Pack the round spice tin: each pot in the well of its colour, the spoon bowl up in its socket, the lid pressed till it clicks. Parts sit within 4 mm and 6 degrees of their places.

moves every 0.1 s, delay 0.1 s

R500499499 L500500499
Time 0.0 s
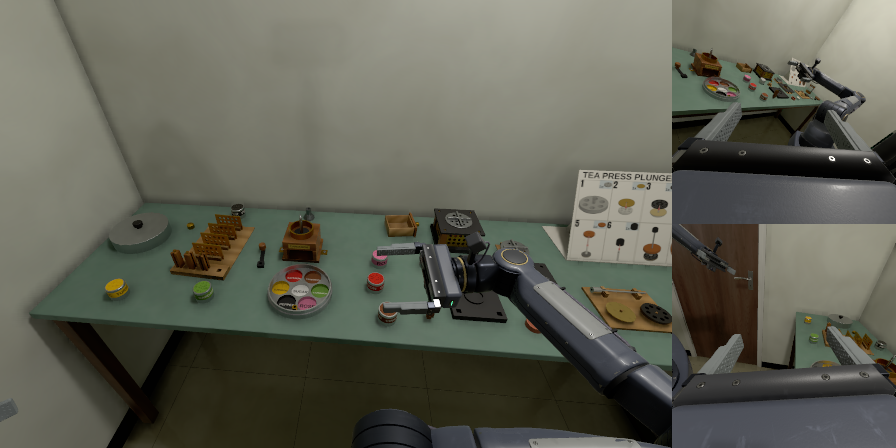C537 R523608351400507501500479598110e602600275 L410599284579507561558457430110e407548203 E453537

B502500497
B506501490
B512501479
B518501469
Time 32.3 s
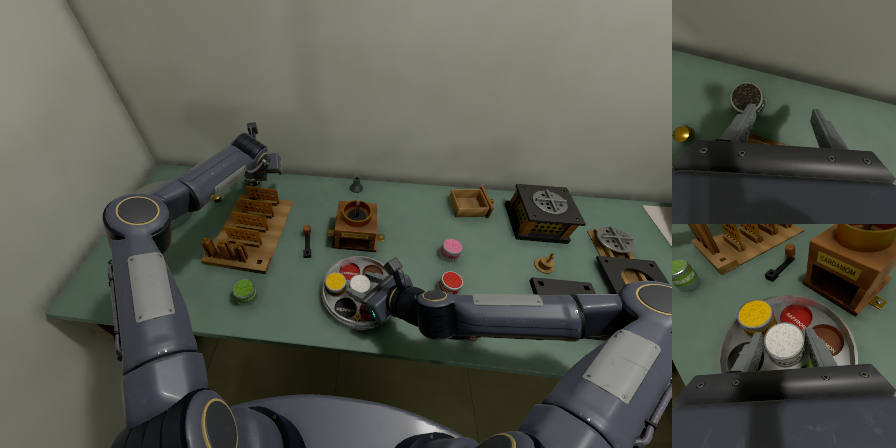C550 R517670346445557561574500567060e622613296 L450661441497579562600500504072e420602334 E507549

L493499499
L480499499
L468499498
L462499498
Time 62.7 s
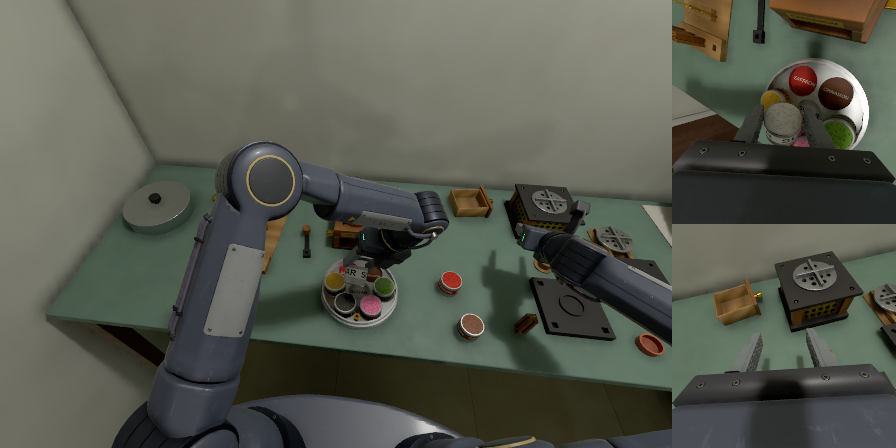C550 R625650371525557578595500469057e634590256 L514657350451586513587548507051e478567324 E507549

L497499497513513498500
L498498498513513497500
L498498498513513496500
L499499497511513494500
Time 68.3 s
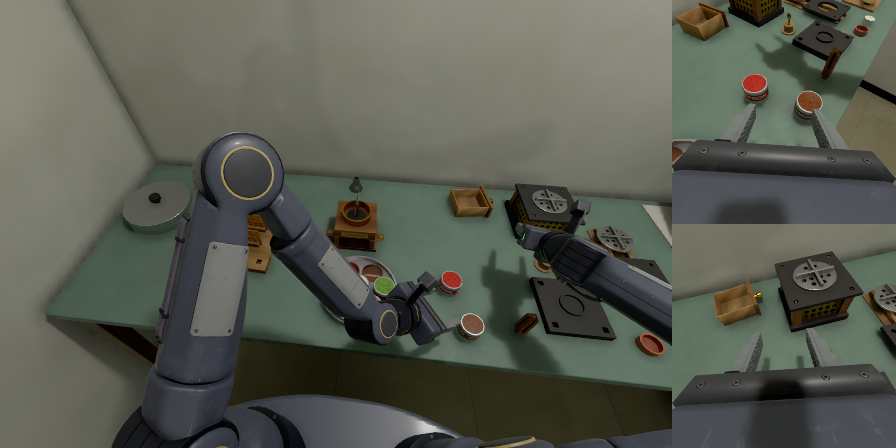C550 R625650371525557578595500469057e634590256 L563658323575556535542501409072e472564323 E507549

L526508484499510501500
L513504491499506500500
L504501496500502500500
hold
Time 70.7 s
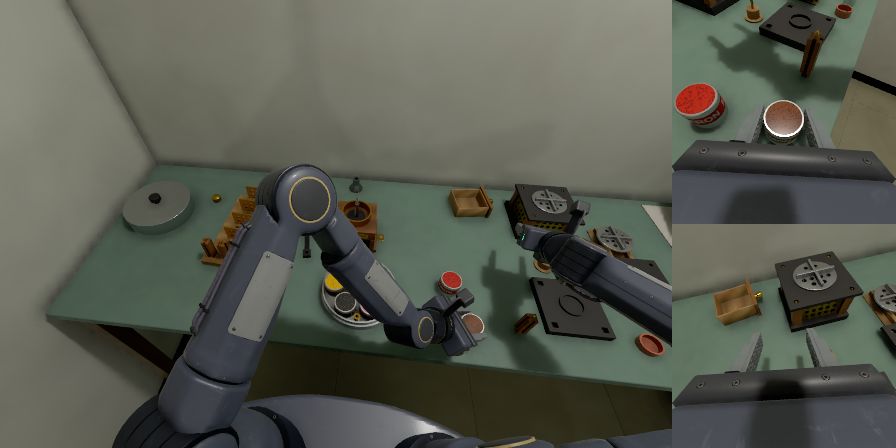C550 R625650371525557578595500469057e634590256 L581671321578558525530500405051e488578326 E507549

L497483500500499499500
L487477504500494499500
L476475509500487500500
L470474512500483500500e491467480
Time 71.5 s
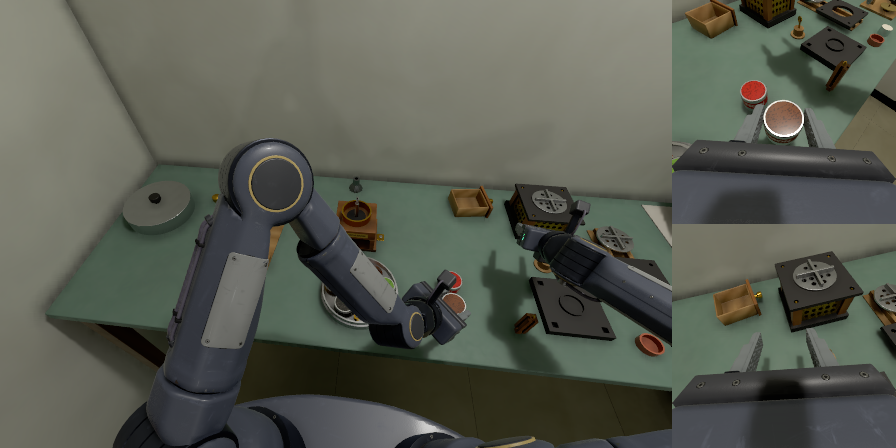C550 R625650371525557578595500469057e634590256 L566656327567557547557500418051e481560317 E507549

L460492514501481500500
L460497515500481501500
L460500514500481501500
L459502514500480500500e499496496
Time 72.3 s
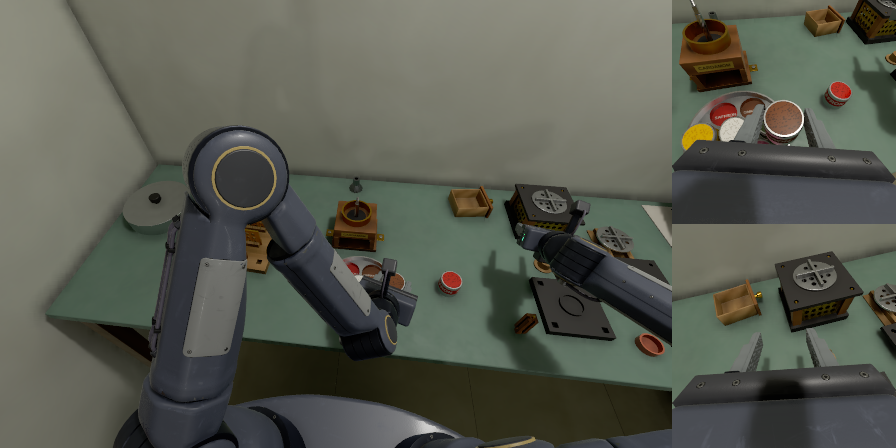C550 R625650371525557578595500469057e634590256 L534653339532557575592500461051e476554312 E507549

L476504506500488500500
L485502503501493500500
L494500501
hold
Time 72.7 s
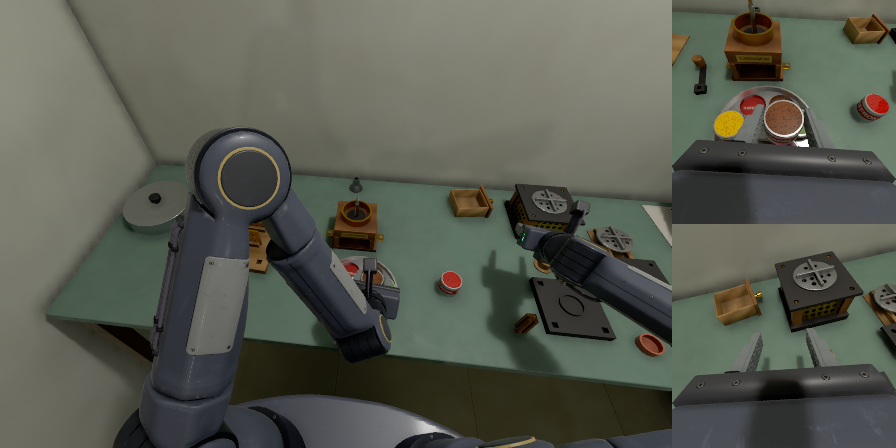C550 R625650371525557578595500469057e634590256 L523655343518557580598500478051e476555313 E507549

L500499499500500500500
hold
hold
L501500512
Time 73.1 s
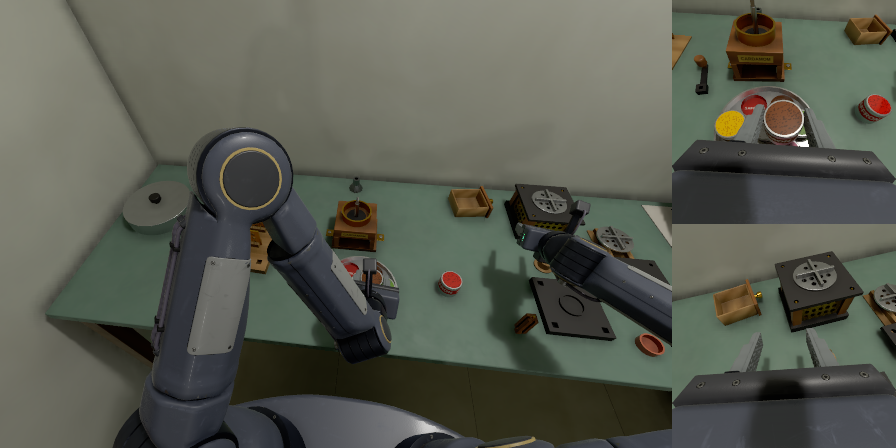C550 R625650371525557578595500469057e634590256 L523655343517557580598500479051e477555313 E507549

L504501526
R499499500 L507503537
L507506539
L505516528
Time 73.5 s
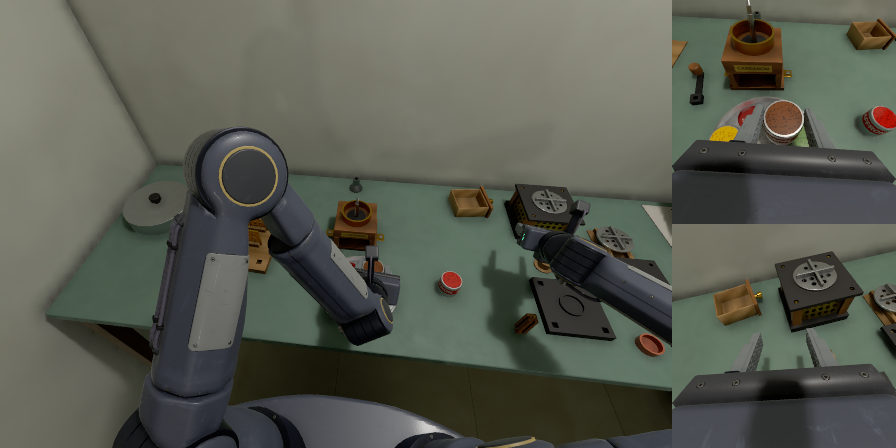C550 R625650371525557578595500469057e635590256 L525656352517557580598500479051e475557316 E507549

L501524510
L499524501
L499518498
L499514498
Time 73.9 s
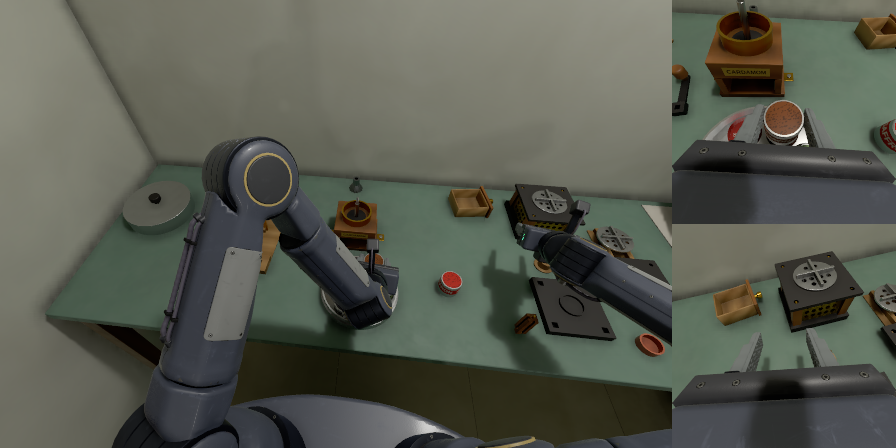C550 R625650371525557578595500469057e634590256 L527666360517557580598500479051e478566323 E507549

L499512499
L499507499
hold
hold
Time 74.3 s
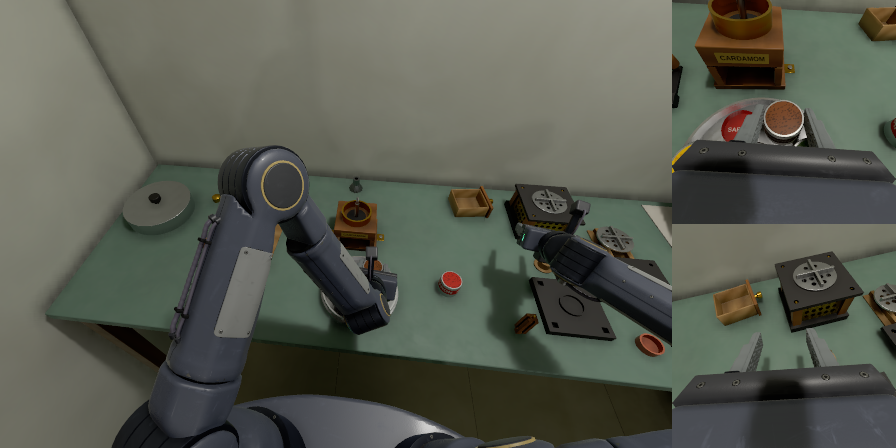C550 R625650371525557578595500469057e634590256 L527670359517557580598500479051e479569324 E507549

L499500499500500500510
L499500499500500500506
hold
hold
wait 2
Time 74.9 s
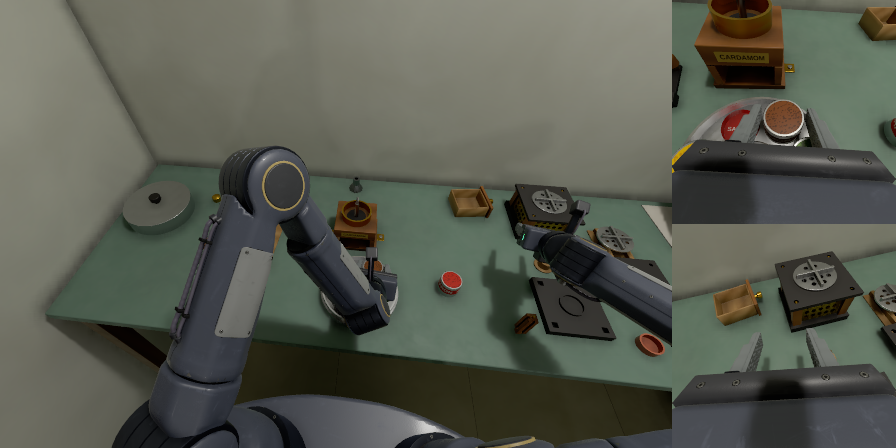C550 R625650371525557578595500469057e634590256 L527670359517557580598500479057e479569324 E507549

R492499495499499500515 L499490499
R480499488497496500500 L499473499
R467499481495493500500 L489467503500499500500
R458500476493492501500 L470477510500497500500
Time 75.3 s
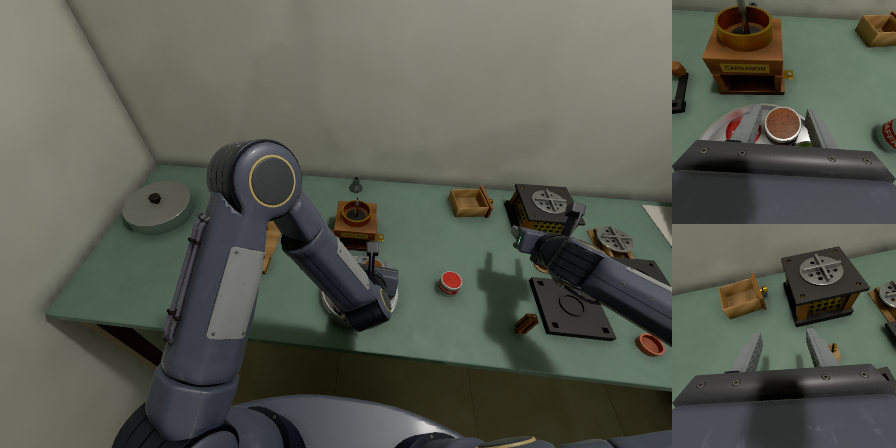C550 R618650367521560577597499474067e633586255 L526662360517557580598500479057e475562321 E507549

R452502474492491501500 L453488516500495500497e467485494
R451503473491490501500 L446491518500494500500e465487495
R452506472491490501500 L444491518501494500500e463488494
R453509472491490501500 L444491519501494500500e463490492
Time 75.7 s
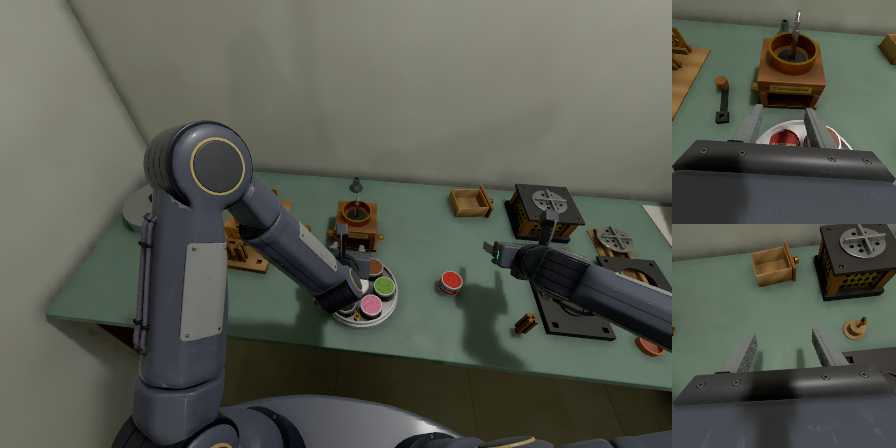C550 R600651358511568572599498486072e630579254 L508658366512557581599500486054e464557319 E507549

R454513473492490501500 L444492519501494500500
R455515474493491501500e500503512 L445492518501493500500
R460517477494492501500e503510515 L444494518500493500500
R469516482495494501500e502511516 L445495518500494500500
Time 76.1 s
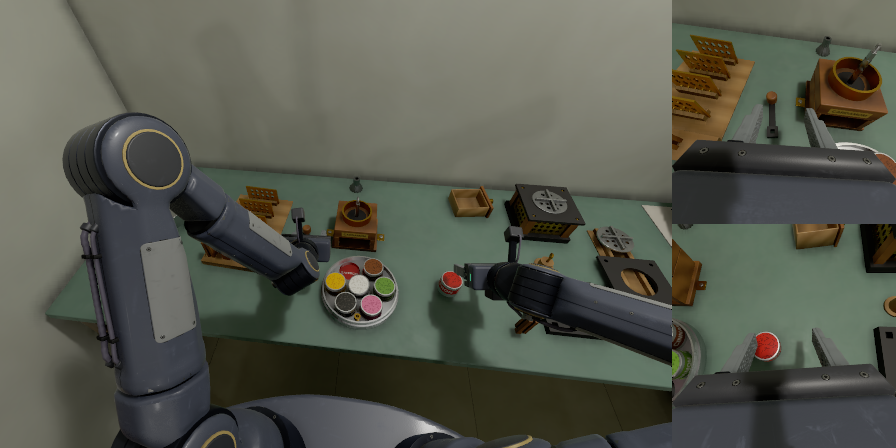C550 R581657347501576565600499500072e629576258 L485655375504556583600500495054e448553315 E507549

R479512488496496501500e501508512 L444496518501494500500
R490505494 L445497518501494500500
L445498518501494500500
L443498519501494500500
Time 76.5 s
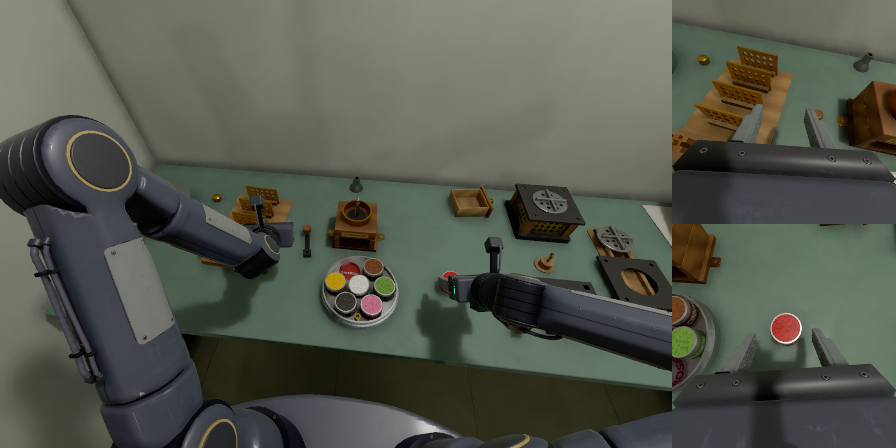C550 R574661343497579562600500505072e629580262 L462653383497555583600500504054e436552311 E507549

L443499518501493500500
L445499518500493500500
L445500518500494500500
L445500518501494500500e485506499
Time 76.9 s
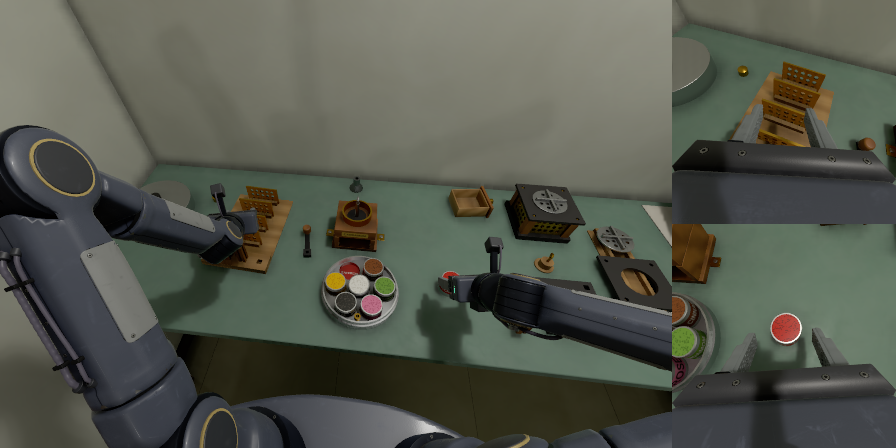C550 R574661343497579561600500505072e630580262 L438653392489555583599500513054e426553308 E507549

L445500517501494500500
L444501518501494500500
L444502518501494500500e477515501
L444502518501494500500e478517502
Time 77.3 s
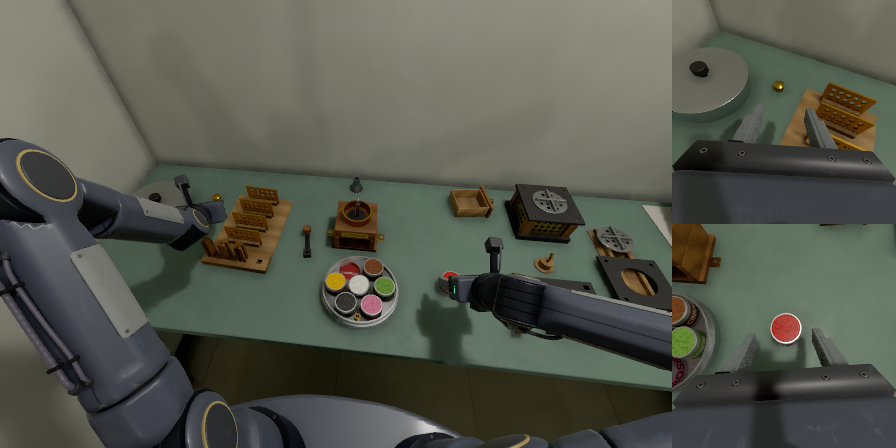C550 R574661343497579561600500505072e630580262 L414654400482554582598500521054e419557307 E507549

L445503517501493500500e478519502
L445504518501493500500e478521503
L446504517500494500500
L445504517500494500500
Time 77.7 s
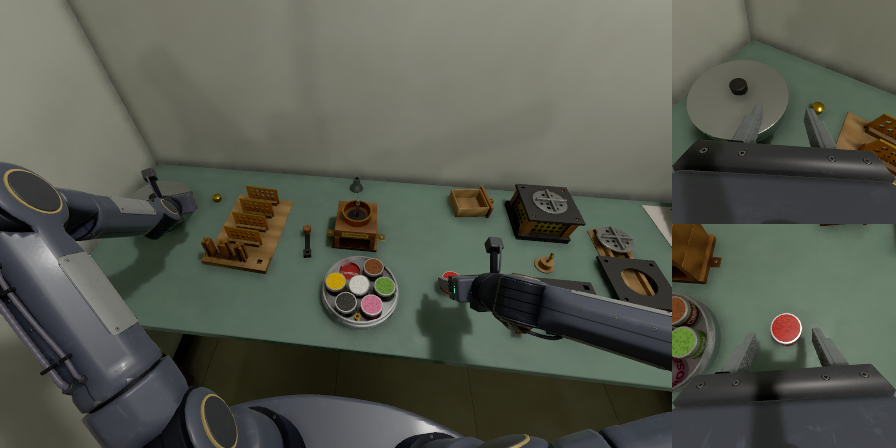C550 R574661343497579562600500505072e630580262 L391656408474554580595500531054e410565308 E507549

L450503516501494501500
L460502513501495501500
L473501508501497500500
L488500503
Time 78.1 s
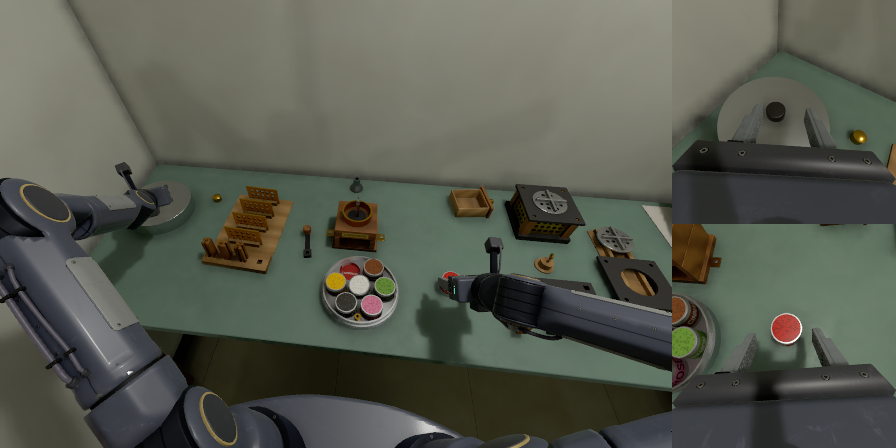C550 R574661343497579561600500505072e630580262 L371658414468553578593500538054e405573311 E507549

hold
hold
hold
hold
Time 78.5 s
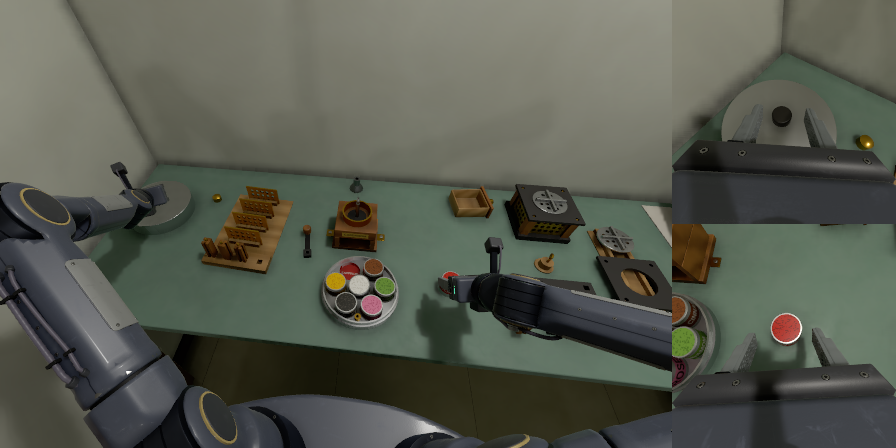C550 R574661343497579561600500505072e630580262 L370658415468553578592500538054e403575312 E507549

hold
R502500499 L502498499
hold
hold
hold
